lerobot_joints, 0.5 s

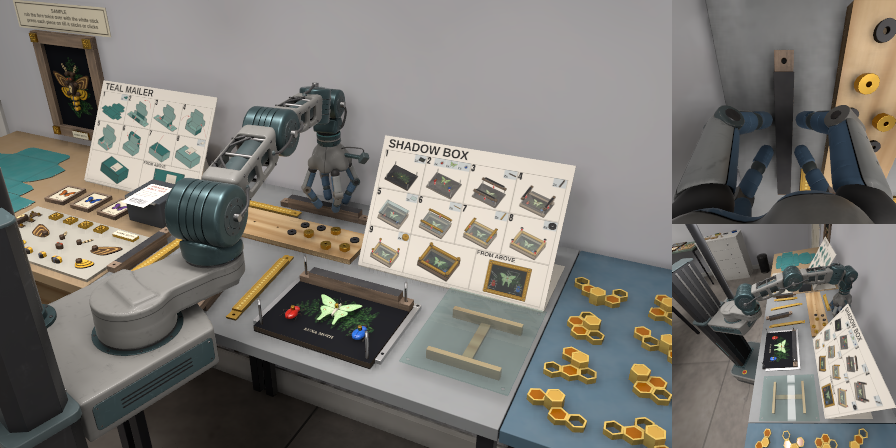R joints 6 -27 70 34 0 76 -128, 733 183 45, 0 0 -100, -87 50 0, 50, tips 0 -34 158, 35 0 158, 0 34 157, -35 0 158. Torso joints 575. Base. Camera -377 -940 846, 62 62 -48, 69 -72 -4
{"j1.pos": 5.6, "j2.pos": -27.1, "j3.pos": 70.0, "j4.pos": 34.2, "j5.pos": -0.2, "j6.pos": 75.8, "j7.pos": -128.3, "grip.pos": 31, "thumb_x.pos": 0.0, "thumb_y.pos": -34.2, "thumb_z.pos": 158.0, "index_x.pos": 34.6, "index_y.pos": 0.0, "index_z.pos": 157.8, "middle_x.pos": 0.0, "middle_y.pos": 34.4, "middle_z.pos": 157.3, "ring_x.pos": -34.8, "ring_y.pos": 0.0, "ring_z.pos": 157.6, "t1.pos": 574.7, "forward.pos": 0.0, "left.pos": 0.0, "turn_left.pos": 0.0}

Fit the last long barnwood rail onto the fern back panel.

{"j1.pos": 5.8, "j2.pos": -27.2, "j3.pos": 71.3, "j4.pos": 34.6, "j5.pos": -0.2, "j6.pos": 73.9, "j7.pos": -128.3, "grip.pos": 31, "thumb_x.pos": 0.0, "thumb_y.pos": -34.5, "thumb_z.pos": 157.3, "index_x.pos": 35.2, "index_y.pos": 0.0, "index_z.pos": 157.4, "middle_x.pos": 0.0, "middle_y.pos": 35.0, "middle_z.pos": 156.9, "ring_x.pos": -34.6, "ring_y.pos": 0.0, "ring_z.pos": 157.0, "t1.pos": 574.7, "forward.pos": 0.2, "left.pos": 0.0, "turn_left.pos": 0.0}
